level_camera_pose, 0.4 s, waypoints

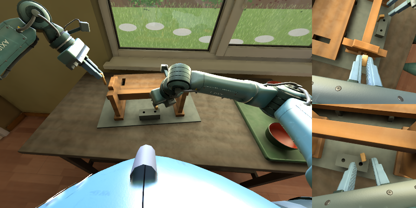R 14 370 352, -23 89 40, 89 3 46, 34. L -225 255 394, 47 88 7, 15 -1 -99, 11. Base. Camera 478, 0 73 68, 100 0 0
R503593338477589540589503546034 L444564349547588507515499401011 B500500500

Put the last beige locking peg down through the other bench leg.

R502600340476589540588503548034 L446572349547588504508500400000
